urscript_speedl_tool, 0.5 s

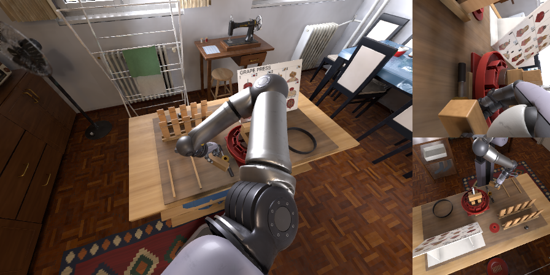R 34 578 318, 32 92 -23, 56 1 83, 23, tips 12 20 104, 20 55 106, 5 56 105, -8 34 49. Base. Head -46 53. Camera 683, 0 80 60, 100 0 0

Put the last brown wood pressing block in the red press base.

speedl(in_tool([-0.071, 0.069, -0.032, 0.24, 0.04, 0.47]), a=5)
rq_move(230)
set_thumb([0.000, 0.000, 0.000])
set_index([0.000, 0.000, 0.000])
set_middle([0.000, 0.000, 0.000])
set_ring([0.000, 0.002, -0.001])
set_base([0.000, 0.000, 0.000])
set_head([0.00, 0.00])
